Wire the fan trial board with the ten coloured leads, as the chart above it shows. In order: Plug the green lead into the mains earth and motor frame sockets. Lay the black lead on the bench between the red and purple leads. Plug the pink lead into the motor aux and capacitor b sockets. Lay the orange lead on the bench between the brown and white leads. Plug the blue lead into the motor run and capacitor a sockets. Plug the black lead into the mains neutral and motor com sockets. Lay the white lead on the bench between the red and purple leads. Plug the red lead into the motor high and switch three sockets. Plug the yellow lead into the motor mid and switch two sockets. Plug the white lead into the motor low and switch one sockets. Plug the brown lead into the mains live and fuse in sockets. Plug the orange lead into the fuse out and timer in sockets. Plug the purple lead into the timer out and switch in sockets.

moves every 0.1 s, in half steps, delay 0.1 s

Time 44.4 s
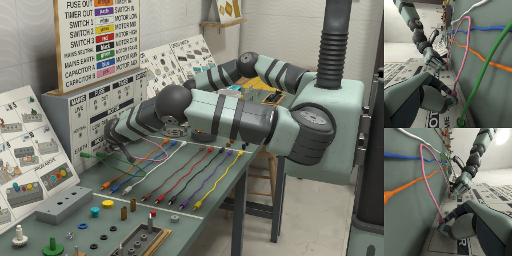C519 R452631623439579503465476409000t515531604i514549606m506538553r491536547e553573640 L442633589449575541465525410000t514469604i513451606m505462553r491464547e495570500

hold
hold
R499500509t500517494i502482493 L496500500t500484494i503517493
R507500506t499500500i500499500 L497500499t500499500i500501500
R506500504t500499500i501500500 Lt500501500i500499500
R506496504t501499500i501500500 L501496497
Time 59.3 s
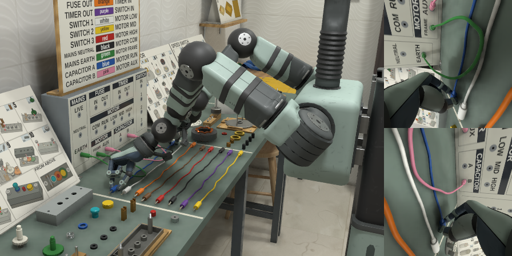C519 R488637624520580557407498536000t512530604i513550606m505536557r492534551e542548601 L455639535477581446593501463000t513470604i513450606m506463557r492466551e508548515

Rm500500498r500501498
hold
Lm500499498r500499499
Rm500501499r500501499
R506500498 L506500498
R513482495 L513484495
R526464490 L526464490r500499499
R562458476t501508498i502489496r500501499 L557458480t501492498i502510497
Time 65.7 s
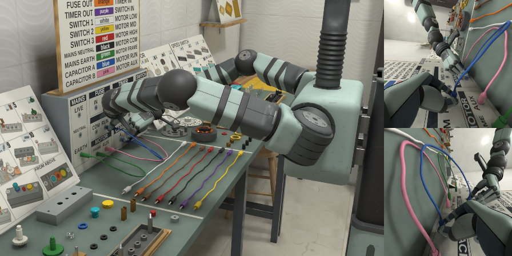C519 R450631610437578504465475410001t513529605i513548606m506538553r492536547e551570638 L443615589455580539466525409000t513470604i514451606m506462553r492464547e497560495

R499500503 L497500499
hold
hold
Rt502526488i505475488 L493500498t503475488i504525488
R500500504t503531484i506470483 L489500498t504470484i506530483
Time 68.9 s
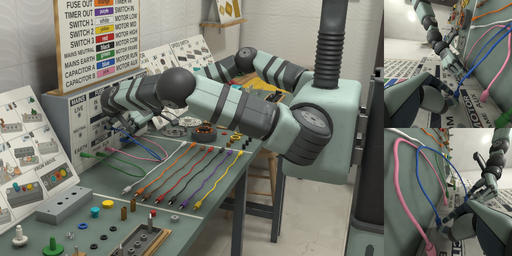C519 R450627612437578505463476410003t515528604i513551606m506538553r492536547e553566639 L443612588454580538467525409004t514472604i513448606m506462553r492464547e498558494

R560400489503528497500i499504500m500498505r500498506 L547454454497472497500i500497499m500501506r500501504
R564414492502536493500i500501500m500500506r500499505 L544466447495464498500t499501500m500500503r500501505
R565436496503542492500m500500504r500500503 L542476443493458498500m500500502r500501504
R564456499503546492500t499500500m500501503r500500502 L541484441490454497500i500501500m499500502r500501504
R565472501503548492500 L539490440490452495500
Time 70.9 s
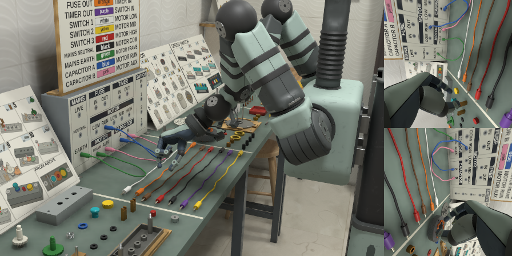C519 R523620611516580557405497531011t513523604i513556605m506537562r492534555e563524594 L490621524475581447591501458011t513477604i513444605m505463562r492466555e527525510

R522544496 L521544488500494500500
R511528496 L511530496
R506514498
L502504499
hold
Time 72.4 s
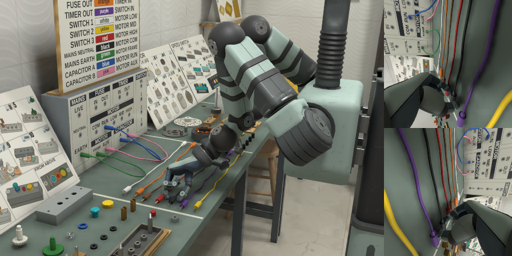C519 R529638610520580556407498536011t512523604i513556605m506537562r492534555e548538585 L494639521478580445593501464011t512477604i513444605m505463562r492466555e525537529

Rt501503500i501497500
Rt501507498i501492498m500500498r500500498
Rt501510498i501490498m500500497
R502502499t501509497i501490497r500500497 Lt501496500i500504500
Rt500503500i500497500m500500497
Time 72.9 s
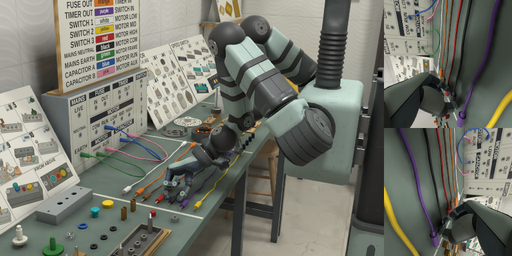C519 R529638610520580556407498536002t513529603i513550604m506537560r492534554e548538585 L494639521478580445593501464011t512477604i513444605m505463562r492466555e525538529

Rt500501500i500499500m500500497r500500498
Rt500502500i500497499r500500498 L503502497t501496500i501505500
Rt501505499m500500497r500500498 Lt501496500i501505500
Rt501506498i501495498r500500498 Lt501496500i501506500
Rt501507498i501494498m500500498r500500498 L504502499t501496500i501507499
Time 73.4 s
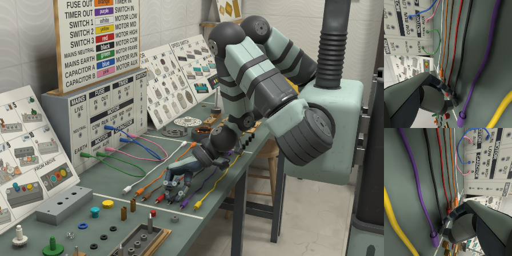C519 R529638610520580556407498536002t512528603i513550604m506537556r492534550e548538585 L494639521477580445593501464004t512472604i513447606m505463562r492466555e525538529

Rm500501498r500501498 Lt500496500i501508499
Rt501507498i501493498r500501498 Lt501499500i501505499
Lt501495498i502509497m500500499r500500499
Rr500501499 Lt501491496i502513495m500500497r500500497
Lt501489496i502514495
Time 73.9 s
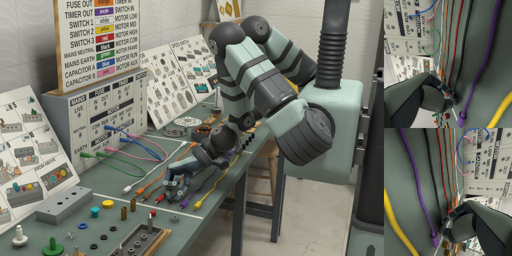C519 R529638610520580556407498536002t512529603i513550604m506538553r492535548e548538585 L494639521477580445593501464002t512471604i513449606m505463562r492466555e525537529

Lm500500497
Lm500500497r500500498
Lr500500498
Lm500500497r500500498
hold
Lm500500498r500500498
Lm500500498
hold
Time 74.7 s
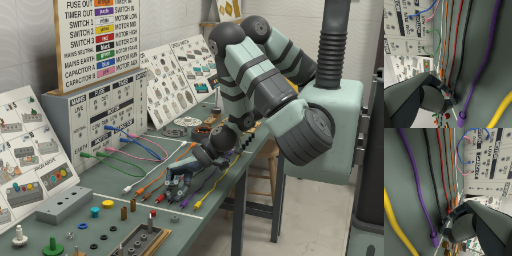C519 R529638610520580556407498536002t512529603i513550604m506538553r492536547e548538585 L494639521477580445593501464001t512470604i513450606m505463555r492466549e525538529

Lm500500498r500499498
hold
R502498499 L504498499
R496478501501498502500 L498480501499502498500
R488454502499496503500t502506499i501494499m500500499 L491454504500504500500t502490497i502510497m500499499r500499499
R475428501499488503500t501502500i500498500 L478426509503512501500t501494498i501506498r500499500
R458410501499478503500t501501500i500499500m500500501r500500501 L463408516504522500500t501495499m500500501r500500501
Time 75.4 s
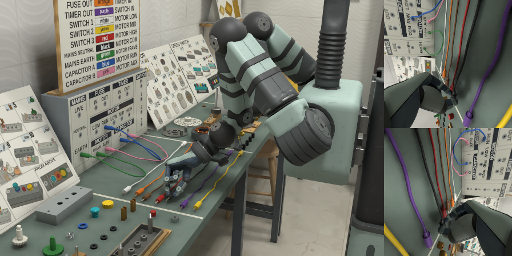C519 R527634610519581556406498535002t513529603i513550604m506538553r492536547e551534587 L493635522477580445593501462001t512470604i513450606m505463553r492465547e526533525

R440408500498468505500m500500502 L449406524506532500500i501506498m500501502r500500502
R428418498496460506500t500503499i500497499m499499503r500499502 L440414528507538502500m500501503e494470357
R421432490496456506500t500504499i500496499 L436428529507544502500t501493498
R422444481497452508500t500505499i501495499 L442442527507548502500t502492497i501507498m500500501
R428454468497450508500t501506498i501493498m500501499r500500499 L452452525508548503500t502491497i501508498m500500499
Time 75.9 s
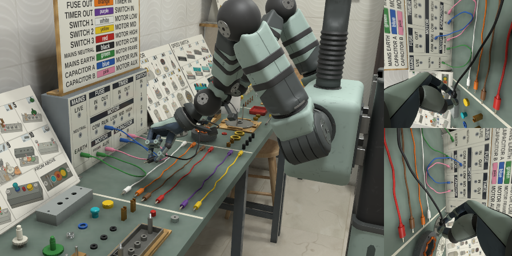C519 R510612609499582557400495506002t513529604i513551605m505537555r492535549e569522605 L479612529463583459577504437002t512471605i514450606m506463555r492464549e527522491

R436462456497452508500t501507498i501492498r500501499 L462462523508548503500t501490497i501510497r500500499
R440472444495452508500t501506498i501494498m500501498r500501498e498522550 L470472522508548503500t501490497i501511496m500499498
R441482435495452508500t501504499i501495498e485528544 L475480523510548503500t501489496i502512495
R440488433495452508500i500496499m500499500r499500500 L476488522509548501500i502512496r500500499
R437492432497452508500t500505499m500500501r500500501 L475492523507548502500m500500499
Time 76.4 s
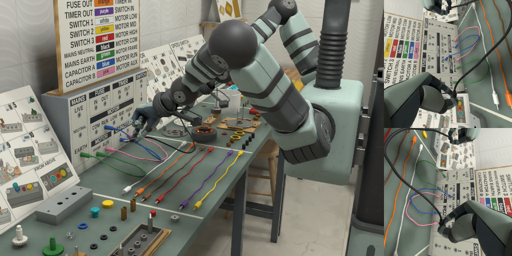C519 R491603596470583546408488462002t513529604i513550605m505538554r492536548e572525619 L468603536449585486543511410002t513470604i513451606m506462554r492464548e523532462

R432496436497452508500t500506498i501494498 L470494527508548503500
R424502444495450508500t500507498i501492497m500501500r500500499 L460498530510548503500
R414510454494452507500t501508498i502491497m500500499 L446504532510548503500
R403518467496454506500t501509497 L433510537508546503500
R397526478496456506500m500500499 L425516538508544503500
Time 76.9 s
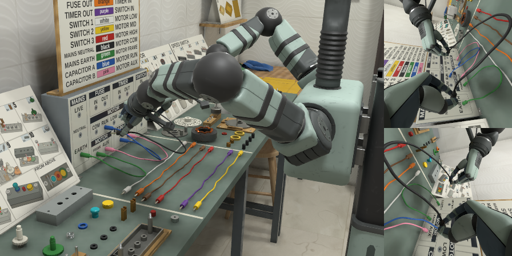C519 R470602579448582525434481427002t513529604i513550605m505538554r491536547e561536624 L457602545448584516500519402001t513470604i513451606m506462553r492464547e515545455

R401532487496458506500t501510497i501491497 L423522539507540502500
R419534495496466506500 L435526532505532502500
R442534499498474505500 L451524523505524502500
R467526502497482503500 L471520513503516501500
R484518502499490503500 L486516508503510501500
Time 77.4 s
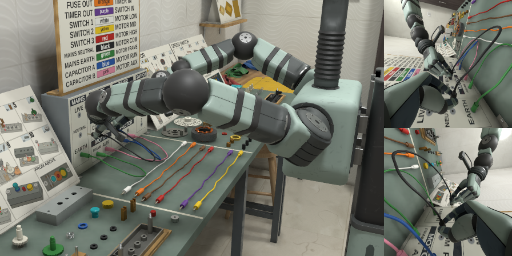C519 R445611575440580504463477410001t513530604i514550605m505538553r491536547e545555621 L439609555456582537468524409001t513470604i513451606m506462553r492464547e502556469

R494510502t501508498i501492498r500501500 L495506504t501490497i501510497
Rt501504499i500495499 L501502502t501494498i501506498
Rt501503499i500496499m500500501r500500501 Lt501495499i501505499m500500501r500500501
Rm500499502r500499502 Lm500501502r500500502
hold
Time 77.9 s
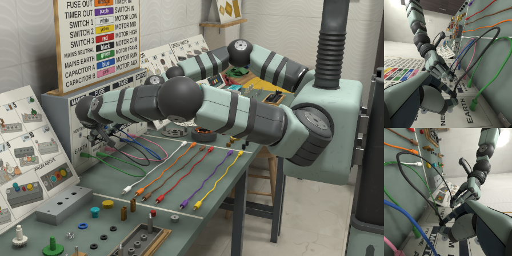C519 R442613575439579501468476408002t513529604i513550605m505538553r491536547e543559620 L436611556458581540463526411002t513471604i513450606m506462553r492464547e500559472

Rm500500502 Li501506498m500501502
hold
L505498502
R503498503
hold
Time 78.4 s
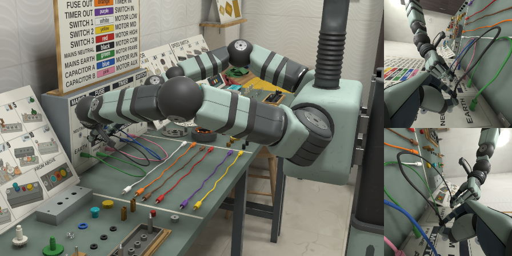C519 R442613575439579501468476408002t513529604i513550605m505537555r491535549e543559620 L436611556458581540464526410002t513471604i514450606m506463556r492464549e500559472

L503498501
hold
R503498501499500496500 L501498502
R502496499497500493500 L499496503499502503500
R500496500494500490500 L499496503
R500496500494500490500 L499496503501502502500
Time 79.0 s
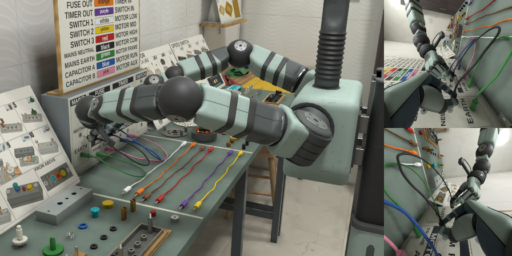C519 R442613576441581500467476409002t513529604i513550605m505537555r491535549e542559619 L436611556457581540463525411002t513471604i514450606m506463556r492464549e500559473

R499498503496500491500 L497496503
R497498503 L495496504501500502500
R494498502 L496498506
R495498504 L496498506
L497498503
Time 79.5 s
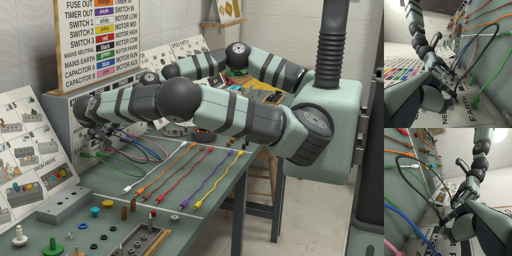C519 R441613576447585498465476409002t513529604i513550605m505537555r491535549e541561617 L434611557457580541462525411002t513471604i514450606m506463556r492464549e499560474

R501498502
R503498501
hold
hold
hold
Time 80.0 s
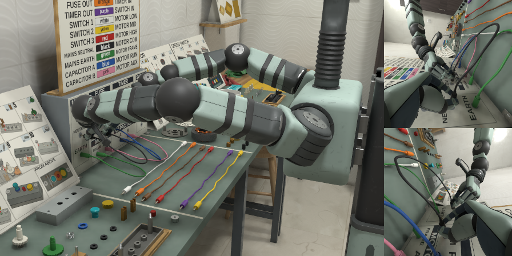C519 R440613576447585498465476409002t513529604i513550605m505537555r491535549e540562617 L433611557457580541462525411002t513471604i514450606m506463556r492464549e499560475

R501498502t501506498i501495498r500500501 L501498502500498500500t501492497i500507498r500501501
R500498504499500498500t501508497i501492497m500500499r501500500 L499498503500496500500t501489496i501509497m500499499r500500499
R498498505r500500499 L497498503
R498498505t501508498m500500498 L497498503t501490497i502510497m500499498r500499498
R495498504r500501498 L497498503t501489496i502511496
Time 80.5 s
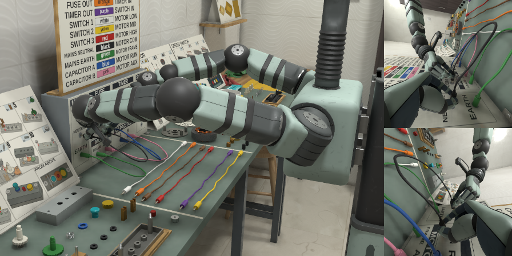C519 R440613577447585497465476409002t513529604i513549605m505537555r492535549e540563616 L433611557456580540463525410001t513470604i513450606m506463555r492464549e498561475

R495500504t501510497i502490497 L495498504t501487496i502513495
R496500506t500513496i502488496m500500499 L495500504t501485495i502516494m500500499r500500499
R494500507500500500500t500515495i502486495 L493500505t501483493i503517493
R494500507t500517494i502485494 Lt501481492i503519492
R494502507t500518493i503483492 L493500503t501479491i503521491
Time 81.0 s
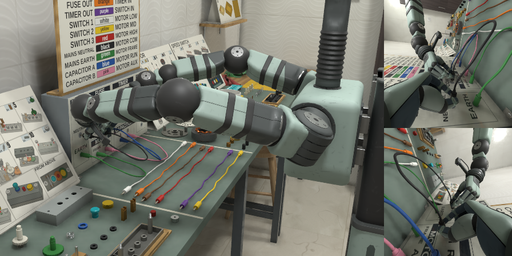C519 R439613577448585497466476409001t514530604i513549605m505537553r492536547e539564615 L432610558456580540463525410001t514470604i514450606m506462553r492464547e498561477

Rt501519492i504481491
Lt501481492i497522490
hold
hold
Li504521491
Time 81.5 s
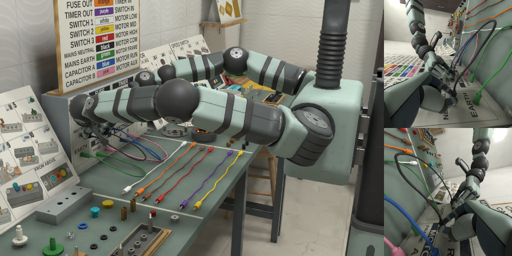C519 R438613577448585497466476409001t514530604i513549605m505537553r492536547e539565615 L431611558456580540463525410000t514469604i513450606m506462553r492464547e498562477

hold
hold
hold
hold
hold
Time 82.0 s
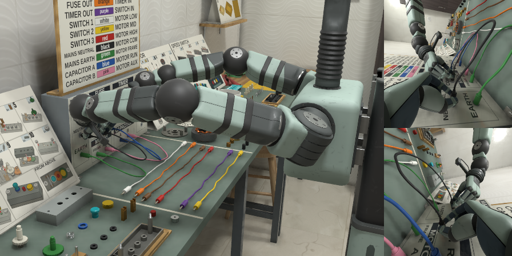C519 R438613577448585497466476409001t514530604i513549605m505537553r492536547e539565615 L431611558456580540463525410000t514469604i513450606m506462553r492464547e498562477

hold
hold
R500500506t501522490i504479490 L494500500t503477489i505525488
Rt502527486i505474486 L489500500t503472485i506530484
R500500506t502528486i505473485 L485500499t503471485i506530483
Ri505473485 L486500501i506531483
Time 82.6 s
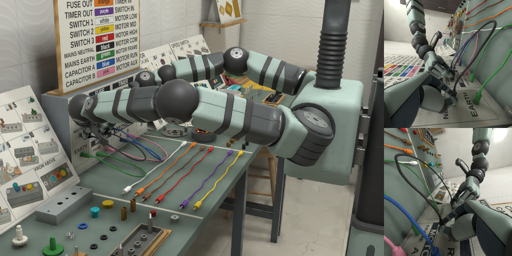C519 R438613577447585497466476409000t513531604i514549605m505537553r492536547e539565615 L431611558457581541463525411000t514468604i514450606m506462553r492464547e497562478

Ri505472484 L484498502
L482500503
L480500503
L482500503
R498500505
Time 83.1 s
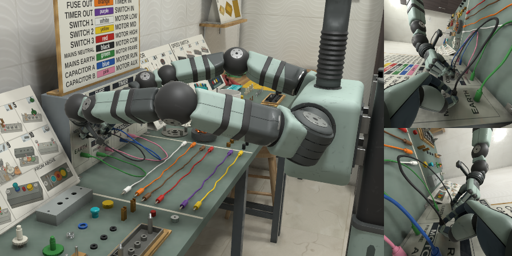C519 R438613577447585497466476409000t513531604i514549605m505537553r492536547e539565615 L429611559457581541463525411000t516468604i514450606m506462553r492464547e497564480

R496500506
R493500509 L490500502
R489500511 L494500502
R486500514 L499500503t500472485i506531482
R483500517 L501502502
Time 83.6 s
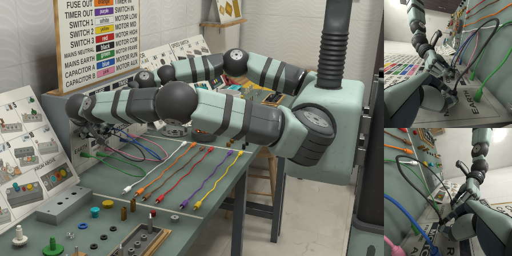C519 R438613577448585497466476409000t514531604i514549605m505537553r492536547e538566614 L429611559457580541463525411000t516468604i514450606m506462553r492464547e497564480

R481500518
R484500519 L499500503
R488498518
Rt501527486i505473485
hold
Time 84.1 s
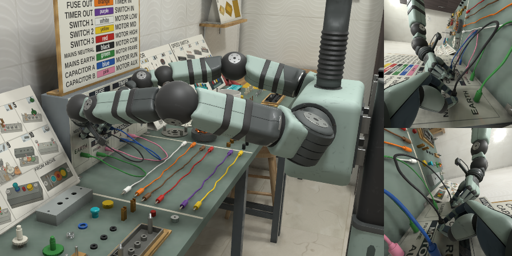C519 R436613578448585496467476409000t516531604i514549605m505537553r492536547e537568612 L429611558456580541463525410000t514468604i513450606m506462553r492464547e497563479

hold
R499500513t499515494i502485494 L499500503t500485494i503517493
R508500510t499500500i500499500 L501500502t499500500i500501500
R507500508t500499500i501500500 Lt500501500i500499500
R507496508t500498500i500499499 L503496501
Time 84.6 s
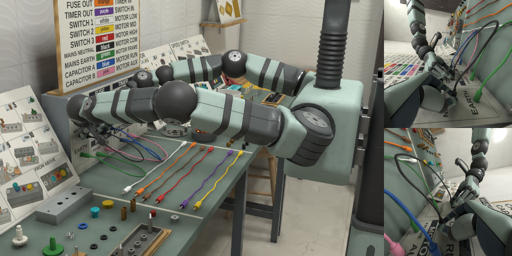C519 R436613578448585497466476409001t516531604i513552606m505537553r492536547e538567614 L429611559456580541463525410001t514470604i513449606m506462553r492464547e497563479

R517478504500504500500i500498499 L514480497500498500500t500500499i500500499
R531458503502508499500t500498500i500498499 L529460491500494500500t500501500i500499500
R559436507504518499500t500495500i500501499e546424536 L548440481498480501500t500504500i500496500e532446451
R582428513506530498500t498494501i499503500m500498503r500499504 L565438473494468500500t499506501i499495500m500500503r500501504e547436439
R589442525507540495500m500499506r500498505 L566450470491458499500m500500504
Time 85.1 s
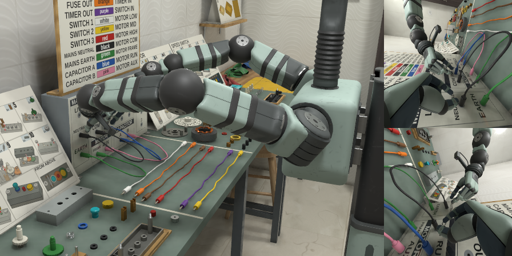C519 R444604581448586504456477413005t516527603i514552604m505537553r492536547e544555619 L435602556452581535473524407006t514473604i513446606m506462553r492464547e501555472

R582466535508548493500t497497501i499502501m500499506r500498506 L556470474490454497500m500501507r500501504
R571484543508550493500m500500503r500499504 L544486476492452495500t499502500r500501505
R564490544508548493500i500501500m500500502r500499503 L539492478492450495500i500501500m499500503
R562494544508548493500m500500502r500500502 L537494479490450497500m500500502r500501504
R564494544509550495500 L540492480491452499500m500500502
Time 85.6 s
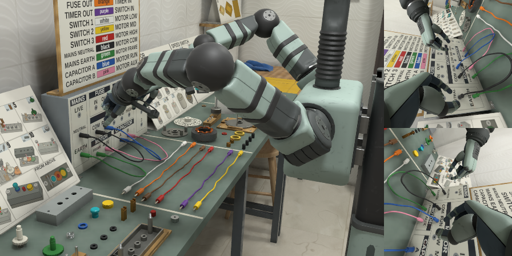C519 R464596591460587530422485439010t513523605i513556605m505536559r492534554e561535623 L448596547446584505516517403011t513477604i512444606m505463560r492466554e513541463

R565496546509550495500m500500502r500500501 L540494480490452497500m500500502
R561498547508550493500 L537496479490450497500
R557504549508550493500e507480467 L533502481490450497500e518462564
R556510549508550493500m500501501e498486467 L530510482490450497500m500500501
R555518547508548493500e490490463 L527518481492450497500
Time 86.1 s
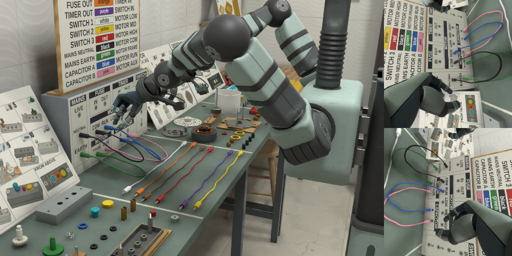C519 R481596605483585549402492480010t513523605i513556605m506536561r492534555e568526616 L457596540452584474558508419011t513477604i512444606m505463562r492466556e521529474

R554526550510548494500e482498464 L527528481493450498500
R549548550510548494500 L525550482491452499500
R542570548508546493500 L518574485490454497500
R529592542505538496500 L506596489493462498500
R516602535505528496500 L497608493496472500500
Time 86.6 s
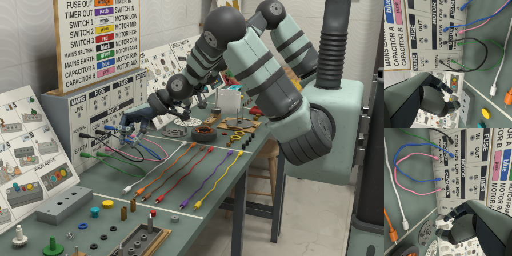C519 R495609618511582556403498523010t513523605i513556605m506536562r492534555e562527608 L463610535470581450587502451011t513477604i512444606m505463562r492466556e521527497

R511592522503520497500 L498596494497482499500
R509572512502512499500 L500574496499488498500
R508546503 L503548497500494500500
R505530502500502500500 L504530499
R503514501 L504514499
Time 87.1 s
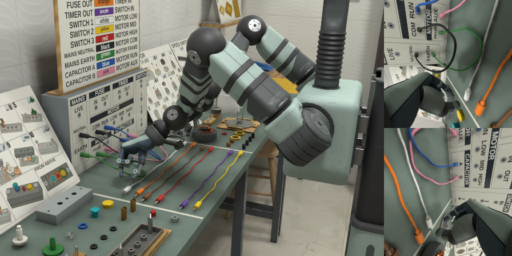C519 R497629623520580556406498535010t513523605i513556605m506536562r492534555e549539605 L463631533478581445593501463011t513477604i512444606m505463562r492466556e513539513

R502504499
hold
hold
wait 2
L500498500
hold
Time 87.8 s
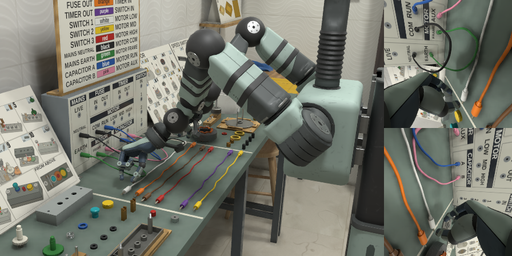C519 R497630623520581556406499535010t513523605i513556605m506536562r492534555e548540605 L463632533478581445593501463011t513477604i512444606m505463562r492466556e512540513

hold
hold
R502514499503502501500 L504514499
R502530499 L504530499500498500500
R500532500 L501532497
R500526500 L501526497
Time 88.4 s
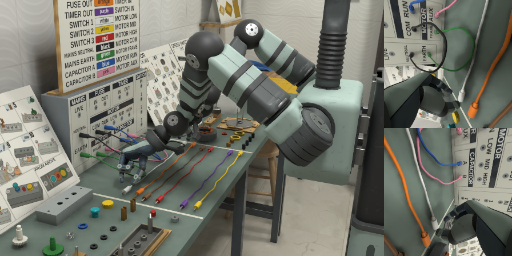C519 R497633623520580557407498536010t513523605i513556605m506536562r492534555e546543603 L463635533478581445593501463011t513477604i512444606m505463562r492466556e511542515

R504518499 L502518499e489520504
R504512499 L503512501e490516502
hold
hold
hold
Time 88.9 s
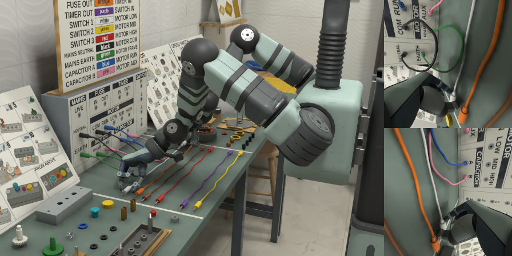C519 R496638623520580557407498536010t512523604i513556605m506536562r492534555e544546603 L463639533478581445593501464010t512477604i512444606m505463562r492466556e509546516

Rt501503500i500498500 Lt501497500i501505499
Rt501505500i500496500 Lt501496500i501507500
R503504501
Rt501505500i500496500 Lt501495500i501506500
Rt501505500i500495500 L503504497t500496500i501508499
Rt501506500 Lt500496500i501508499
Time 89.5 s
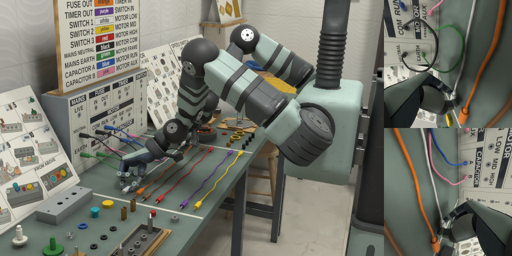C519 R496638623520580557407497536005t511527605i513553605m506536562r492534555e543546603 L462639533478581445593501463004t512473604i513449606m505463563r492466556e509546516

Rt501506500i501494500 Lt500499500i501506499
Rt501503500 Lt501496498i502509497m500500499r500500499
R504504500t501505498i501493498 Lt501491497i502512495m500500497r500500498
Rt502509496i502489496m500500498r500500498 Lt502488496i503514494r500500497
Rt502512495i502486494m500500497 Lm500500497
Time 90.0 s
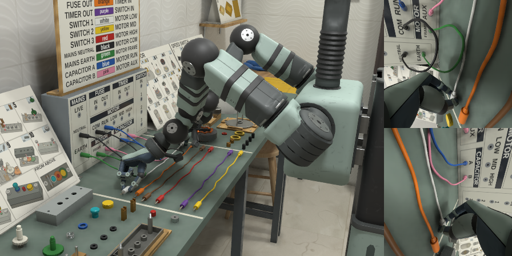C519 R496638623519580557407497536001t512530605i513552606m506537562r492534555e543546603 L462639533477581445593501463002t513471604i513451606m505463561r492466554e509546516

Ri502487495r500500497 Lt501489497m500500497r500500498
Ri502486495m500500497 Lr500500498
Rr500500498 Lm500500497r500500498
Rm500500497r500500498
Lm500500497r500500498
Rm500500497r500500498
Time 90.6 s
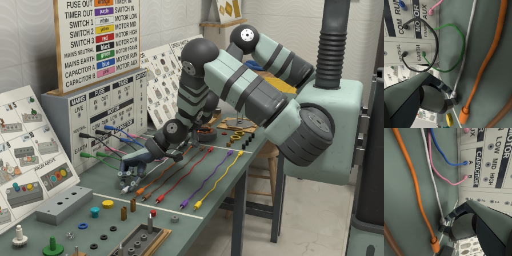C519 R496638623520580557407497536000t512532604i513551606m506537557r492534551e543546603 L462639533477581445593501464001t513471604i514451606m506463556r492466551e509546516

hold
Rm500500498r500500498 Lm500499498r500499498
hold
Rt501510497m500501498r500501498
hold
Lr500499499
R507492497 L508494499
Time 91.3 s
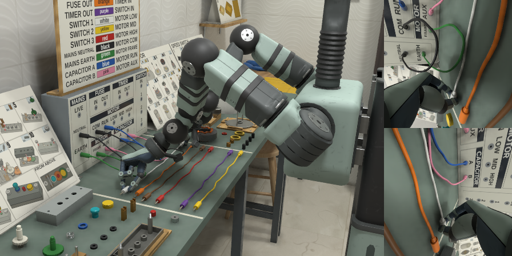C519 R496638623520580557407497536001t512531604i513551606m506538553r492535548e543546603 L462639533477581445593501464002t513471604i514451606m506462553r492465548e509546516

R513472495r500501499 L514474497
R531458490t501510497i502489497e523468508 L532458488t502491497i501511496r500499500
R558458478t500506498i501492498e529456491 L560458479t502494498i500508498e531454492
R580468469t500505498i501494498m500500502r500500501e531452469 L581468471t502496499i500506499m500500501r500500501e545452504
R589480465t500506498i501493498r500500502 L588480466t501495498i500507498m500501502r500501502e542462509
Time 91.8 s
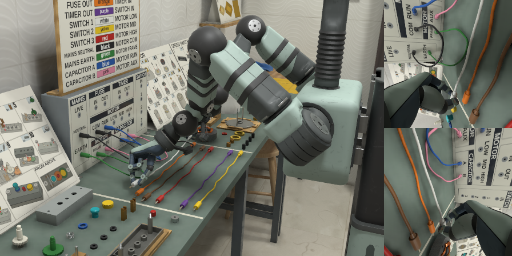C519 R505630620520580557407498536001t512530605i513551606m506538553r492536547e548539602 L471632530478581445593501463002t513471604i514451606m506462553r492464547e514539514

R589488465m500499502 L588488466e546466519
R588496466t501508498i501493498e519474456 L588494466t501493498e555468530
R575508473i501491497 L575506471t500492498i501508498
R553524482i501492498 L552524480t500494498i501505498
R524536491t501506498i501494498 L524536491i501506498m500500501
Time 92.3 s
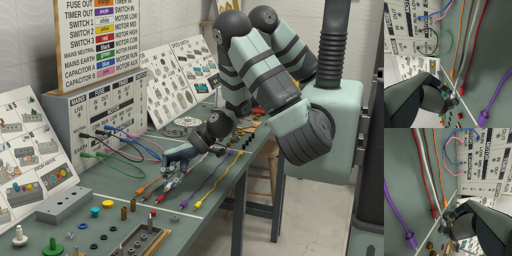C519 R527630611519580557407497536001t512530605i513550606m506537555r492536549e554531591 L493631521477581445593501463002t514472604i513451606m506463555r492465549e527530520

R507538497 L507538497
R502530499m500500501r500499501 L502530499t500494499r500500501
R504520499 L502520499
R506512498 L504512500
hold
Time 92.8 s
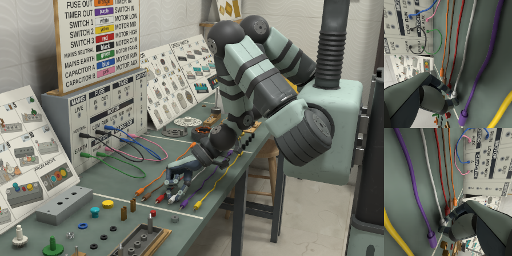C519 R528638611520580557407498536001t512530604i513551606m506537556r492535549e548538587 L494639521478581445593501464002t513472604i513451606m506463556r492465550e525536528

L502500499
R500500500
hold
hold
hold
L500502500
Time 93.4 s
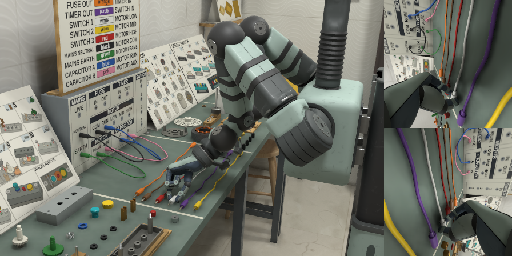C519 R528638611520580557407498536001t512530604i513551605m506537556r492535550e548538586 L494639521478581445593501464002t513472605i513451606m506463556r492465550e524537528

hold
hold
Rt501505499i501495499 Li501505499
Rt500502500i500498500 Lt500498500i500502500
Rt500499500i500501500 Lt500501500i500499500
